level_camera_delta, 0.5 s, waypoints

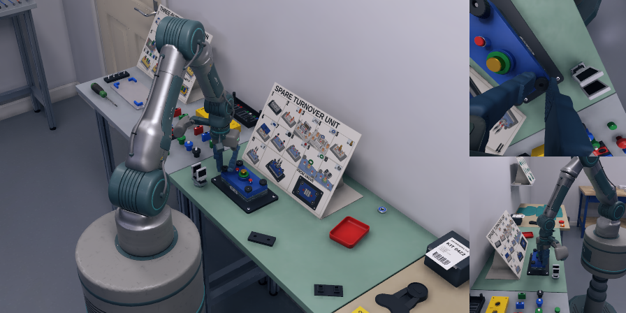R -74 1289 1741, 0 100 1, -96 0 30, 23. Base. Camera 2218, -1 58 81, 100 2 0

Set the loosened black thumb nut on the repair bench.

R503500486499366500477 B500500500
